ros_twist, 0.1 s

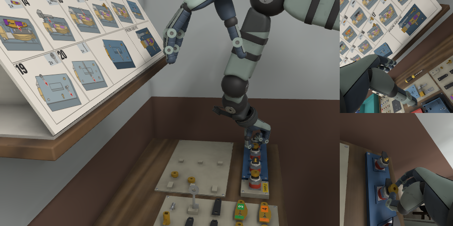R 336 -434 854, 0 0 -100, -83 -57 0, 9, tips 14 24 90, 15 53 91, 5 38 53, -8 36 47. L 487 21 1233, 0 0 -100, -100 0 0, 81, tips 13 10 103, 18 -89 104, 3 -89 105, -11 -90 102. Base. Camera 494 501 1320, 10 -93 -34, -99 -9 -6

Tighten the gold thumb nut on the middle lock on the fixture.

right_twist: {linear: {x: 0.004, y: 0.004, z: 0.000}, angular: {x: 0.05, y: 0.04, z: -2.05}}
right_gripper: {position: 0.000}
right_thumb: {thumb_x: 0.000, thumb_y: 0.000, thumb_z: 0.000}
right_index: {index_x: 0.000, index_y: 0.000, index_z: 0.000}
right_middle: {middle_x: 0.000, middle_y: 0.000, middle_z: 0.000}
right_ring: {ring_x: 0.000, ring_y: 0.000, ring_z: 0.000}
left_twist: {linear: {x: 0.000, y: 0.000, z: 0.000}, angular: {x: 0.00, y: 0.00, z: 0.00}}
left_gripper: {position: 0.081}
left_thumb: {thumb_x: 0.000, thumb_y: 0.000, thumb_z: 0.000}
left_index: {index_x: 0.000, index_y: 0.000, index_z: 0.000}
left_middle: {middle_x: 0.000, middle_y: 0.000, middle_z: 0.000}
left_ring: {ring_x: 0.000, ring_y: 0.000, ring_z: 0.000}
cmd_vel: {linear: {x: 0.000, y: 0.000}, angular: {z: 0.00}}
